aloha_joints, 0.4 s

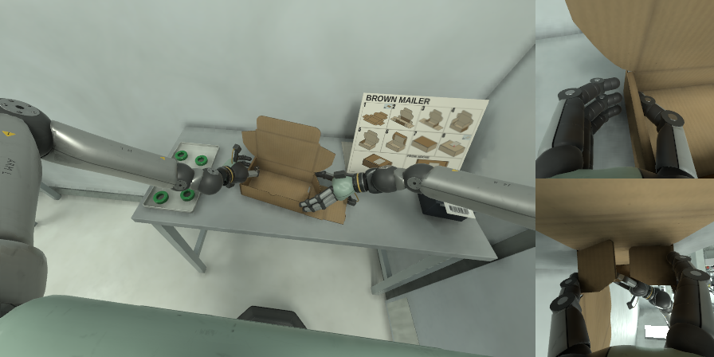R joints 77 53 -106 97 -17 24 -32, 554 -87 47, 14 83 -53, -99 17 0, 126, tips 0 -73 146, 23 67 149, 0 80 143, -23 79 144. L joints 94 42 -139 109 13 -37 -169, 642 133 41, 77 -35 -53, -41 -91 0, 14, tips 0 21 147, 23 -16 142, 0 -12 143, -23 -11 143. Torso joints 699. Base. Camera 130 8 619, 62 7 -78, 12 -99 0
[1.638, 0.729, -2.423, 1.898, 0.230, -0.644, -2.947, 0.11, 0.000, 0.021, 0.147, 0.023, -0.016, 0.142, 0.000, -0.012, 0.143, -0.023, -0.011, 0.143, 1.336, 0.926, -1.851, 1.700, -0.301, 0.412, -0.555, 1.00, 0.000, -0.073, 0.146, 0.023, 0.067, 0.149, 0.000, 0.080, 0.143, -0.023, 0.079, 0.144, 0.699, 0.000, 0.000, 0.000]

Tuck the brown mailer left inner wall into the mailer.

[1.604, 0.750, -2.392, 1.880, 0.240, -0.613, -2.995, 0.09, 0.000, 0.017, 0.146, 0.023, -0.016, 0.142, 0.000, -0.012, 0.143, -0.023, -0.011, 0.143, 1.336, 0.930, -1.853, 1.700, -0.300, 0.412, -0.563, 0.96, 0.000, -0.056, 0.150, 0.023, 0.063, 0.150, 0.000, 0.075, 0.145, -0.023, 0.057, 0.151, 0.696, 0.000, 0.000, 0.000]
